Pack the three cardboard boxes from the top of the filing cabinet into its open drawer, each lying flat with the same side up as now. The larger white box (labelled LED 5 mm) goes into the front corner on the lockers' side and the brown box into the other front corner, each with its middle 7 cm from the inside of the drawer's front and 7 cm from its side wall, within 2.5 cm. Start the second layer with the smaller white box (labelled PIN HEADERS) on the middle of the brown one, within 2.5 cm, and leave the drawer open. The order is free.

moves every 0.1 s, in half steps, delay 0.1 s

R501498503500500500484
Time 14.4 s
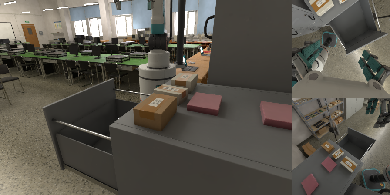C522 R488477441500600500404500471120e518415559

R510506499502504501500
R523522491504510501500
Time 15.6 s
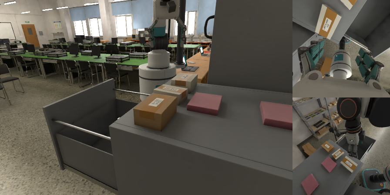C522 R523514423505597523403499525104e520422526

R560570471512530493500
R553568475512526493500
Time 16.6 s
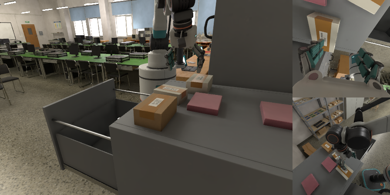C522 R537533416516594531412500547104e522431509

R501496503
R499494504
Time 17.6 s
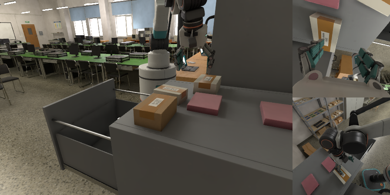C522 R549533410517594531413500549104e526434504

R562518476501504498500
R536538486
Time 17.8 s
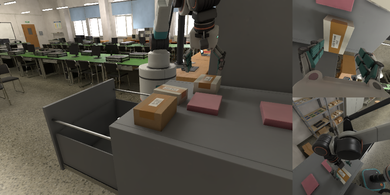C522 R557535407518593531414499551104e529437501

R512552496
R499548502
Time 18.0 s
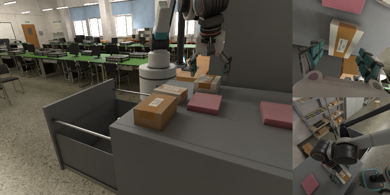C522 R559541406518593531414500551104e530439498

R496536502
R498518503
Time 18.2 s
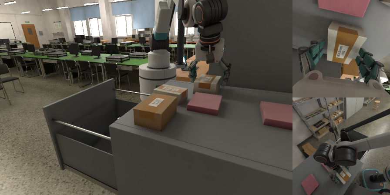C522 R558545406518593531414500551104e530440497

R499504502
hold
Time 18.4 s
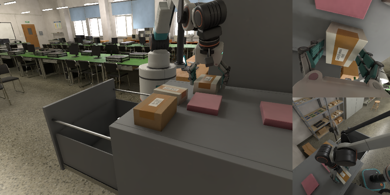C522 R558546406518593531414500551104e530440496

R498498503500500500473
hold
hold
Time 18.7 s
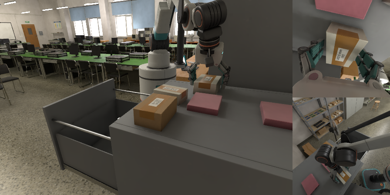C522 R558546407518593531414500551103e530440496

R499496502
hold
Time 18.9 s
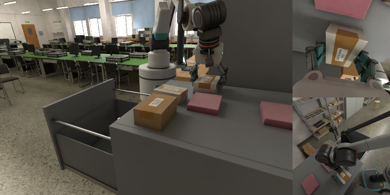C522 R558546406518593531414500551079e530440496

hold
R499492502500500500497
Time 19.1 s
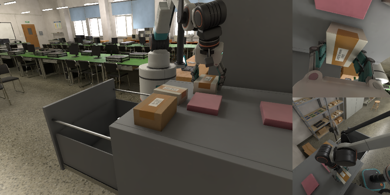C522 R558546406518593531414500551079e530441496

R498472503
R497450505
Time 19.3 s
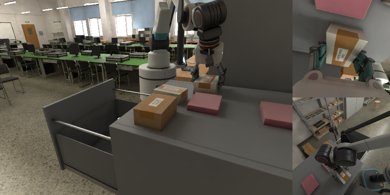C522 R558545406518593531414500551079e530440497

R486440510
R477444516
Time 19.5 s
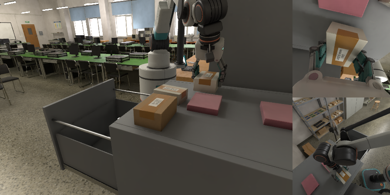C522 R558539407518593531414500551079e529437500

R482464512
hold
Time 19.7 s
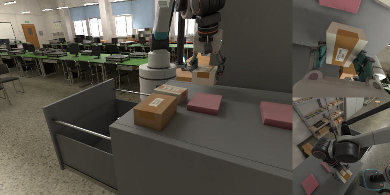C522 R555534408518593531414500551079e528436502

R500498500
hold
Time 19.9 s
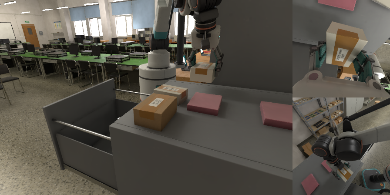C522 R555534408518593531414500551079e528436502

hold
hold
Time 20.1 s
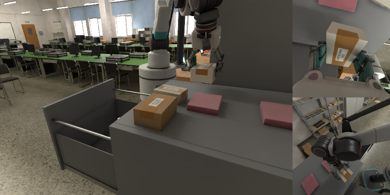C522 R555534408518593531414500551079e528436502

R497496505
R497496505
